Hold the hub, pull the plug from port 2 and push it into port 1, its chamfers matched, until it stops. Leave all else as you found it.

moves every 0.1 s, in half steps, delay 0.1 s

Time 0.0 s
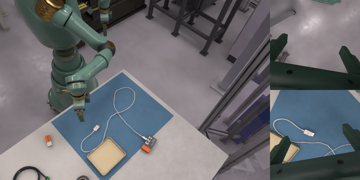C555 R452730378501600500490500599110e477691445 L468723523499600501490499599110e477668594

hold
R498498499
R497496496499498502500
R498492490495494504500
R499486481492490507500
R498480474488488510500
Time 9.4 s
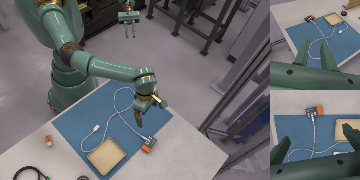C555 R525692353517598488445500417110e451647391 L509686465517545412401507485024e480633577

L515488485485480508500e495486475
L505494494492490503500
hold
hold
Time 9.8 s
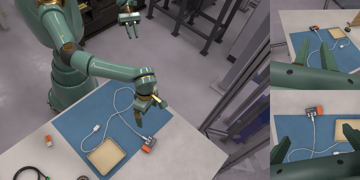C555 R525692353517598488445500417110e451646391 L512684462526537411404500472024e479629571

hold
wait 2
L497498501
hold
hold
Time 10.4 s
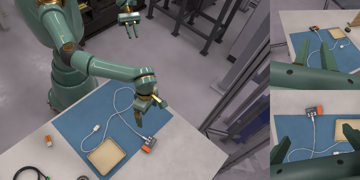C555 R525692353517598488445500417110e451646391 L512683462526537411404500472024e479628571

hold
R499502502 L498502499
R499510502e501512498 L498510499e504512502
R500520500e503530499 L499522502e505524503
R500532500e501546498 L501532503e510532503
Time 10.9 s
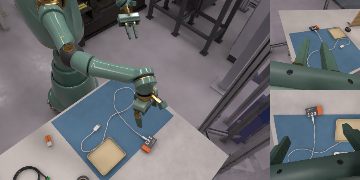C555 R525694353517598488445500417110e451647391 L511685462526537411404500472024e479629571

R500540500e500548496 L502538501e511538501
R498550499502500501500e500554496 L500548500e511548501
R500556500e502558496 L500556500499500502500e513552500
R499556502e500556496 L500554500e513550500
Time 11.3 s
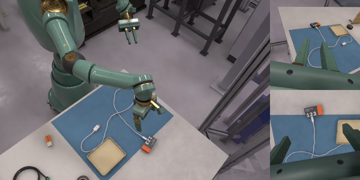C555 R525703353517598489445500417110e451657390 L512695462526537411404500472024e481638572

R499550502e498552495 L500548500e512544499
R500542500e500546496 L500542500e511538501
R498542499e500546496 L497542501e512540499
R500540500e498544495 L497542501e511538501
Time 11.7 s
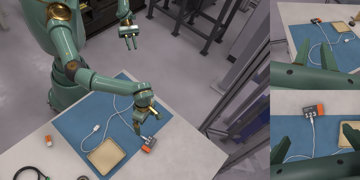C555 R525714353517598489445500417110e451669389 L512705462526537411404499472024e483647571

R499542502e498546495 L500542500e513538500
R499544502e500548496 L500544500e513542500
R497542501e500542496 L500540500e513538500
R498536499e500534496 L497534501e511532501
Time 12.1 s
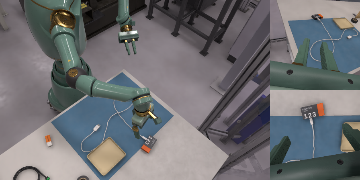C555 R525723353517598488445500417110e451678388 L512714462526537411404499472024e486656572

R497538501e500534496 L497538501e513534500
R497538501e500536496 L499538502e513534500
R500534500e500534496 L500534500e512532499
R498536499e500534496 L498536499e513536500
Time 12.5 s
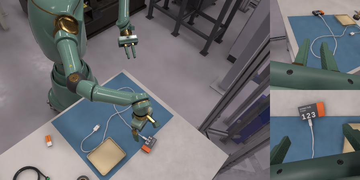C555 R525731353517598488445499417110e450686387 L512722462526537411404499472024e489663572

R497536501e499534497 L498536499e516534499
R497538501e497532496 L497536501e515536501
R497536501e499532497 L497536501e515536501
R497532501e499528497 L500532500e515532501
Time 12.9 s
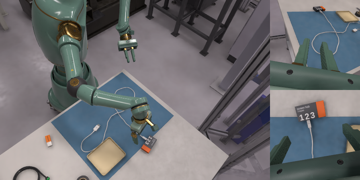C555 R525739353517598488445499417110e449693387 L512730462526537411404499472024e491670572

R497534501e499528497 L498534499e515536501
R498534499e497526496 L497534501e516540504
R498528499e499522497 L497526501501500498500e513532505
R497516501e496516498 L497516501e511520501
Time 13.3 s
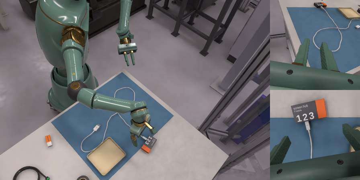C555 R525746353517598488445499417110e449699386 L512737462526537411404499472024e494678572

R497506501 L497506501
R498500499501502498500
hold
hold
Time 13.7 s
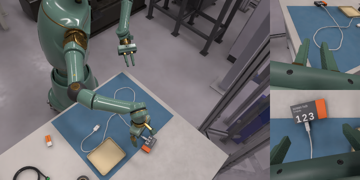C555 R525747353518598488444500417110e448700386 L511738462526537411404500472024e496680572

hold
R513504496500500500494 L506508492
R529506488 L513514484e502516483
R548514482499502502500e572554522 L521524477e500520473
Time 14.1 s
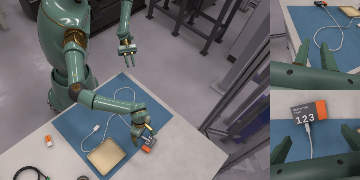C555 R526747352518598488444500417104e449702386 L512739461526537411404500472024e496681572

R554520479 L525528474e500522470
R542520488499502502500 L517524480e500520475
R519518494 L506516488e499514484
R506510497 L501506494e500508491
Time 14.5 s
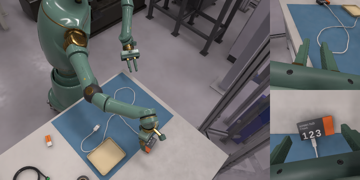C555 R535752349516598489443500418104e464711391 L517745456526538411404500472024e496685566

Le499500497
L499500502
hold
hold
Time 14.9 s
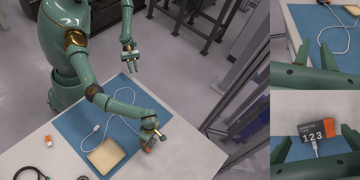C555 R536753349516598489443500418104e466711392 L517745456526538411404500472024e496686565

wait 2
R497496501
hold
R498498499
hold
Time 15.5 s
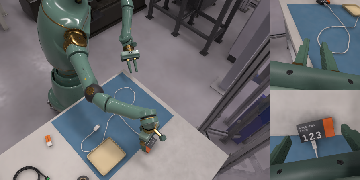C555 R535753349516598488443500418104e465711392 L517745456526538411404500472024e496686565

hold
R500506500501500498497
R498516499
R499526497502500501500
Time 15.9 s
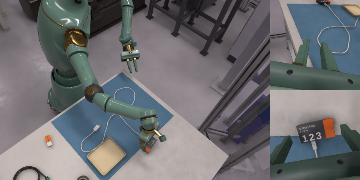C555 R536754349517598489443500418101e466712392 L517745456526538411404500472024e496686565

R501532498504500502495
R503530499
R500524500503500499500
R498516499
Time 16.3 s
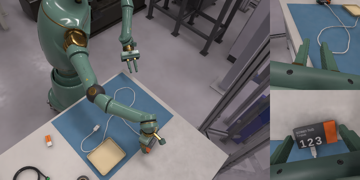C555 R536760348516598491443502418096e467714393 L517745456526538411404500472024e496686565

R500508500502500501500
hold
hold
hold
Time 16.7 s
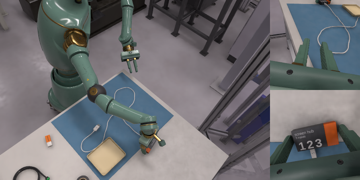C555 R536762348516598492443502418096e468714394 L517745456526538411404500472024e496686565

R497500501500500500460
R497500501500500500460
R500498500500500500460
R500498500501500498490
R500498500501500498490
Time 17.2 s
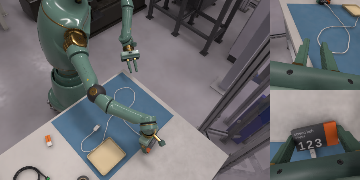C555 R536762348515598492443502418084e468714393 L517745456526538411404500472024e496686565

R497498501500500500490
R498494504
R499486506
R501478519
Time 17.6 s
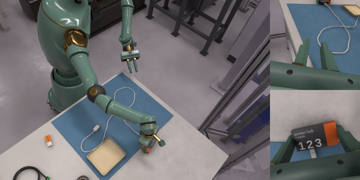C555 R536762348516598492443503418084e468714393 L517745456526538411404500472024e496686565

R504470536
R507468560500504500500
R508472585500508500500
R505480604502514501500
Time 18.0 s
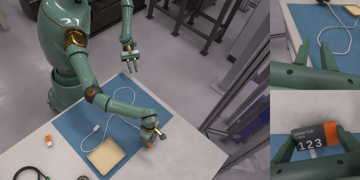C555 R537756355516598491442502419084e464713391 L517745456526538411404500472024e496686565

R500488608502520501500
R497492609502524501500
R493494609502524501500
R488494609500526500500
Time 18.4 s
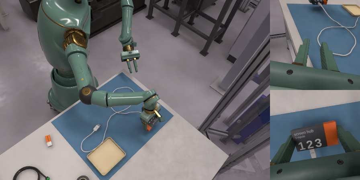C555 R538754377515598488432501427084e459711389 L517745456526538411404500472024e496686565

R485496612500526500500
R480496607502526501500
R476498607502526501500
R471498604499526502500
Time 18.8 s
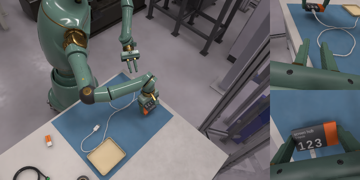C555 R536753399513598485419501441084e460711390 L517745456526538411404500472024e496686565

R463498605499526502500
R456496601499526502500
R451496598499526502500
R450496587499522502500
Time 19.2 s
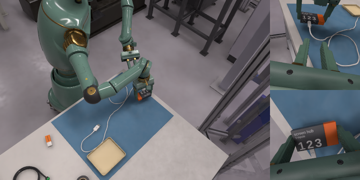C555 R528753423509598481409501459084e466713392 L517745456526538411404500472024e496686565

R454496571500518500500
R465496550502514501500
R474496532501510503500
R486498518501506503500
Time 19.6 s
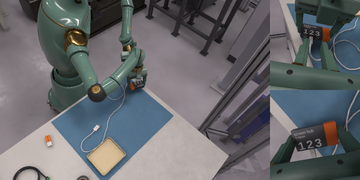C555 R520753435507598480405501469084e469713394 L517745456526538411404500472024e496686565

R494498508
hold
hold
hold
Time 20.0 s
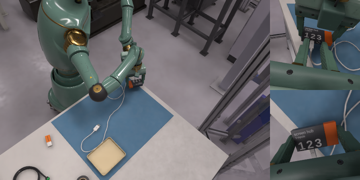C555 R519753437506598480404500472084e470712394 L517745456526538411404500472024e496686565

L501502498500500500495
L504506493
L505512487500498500500
L506518485
L508522484498498499500
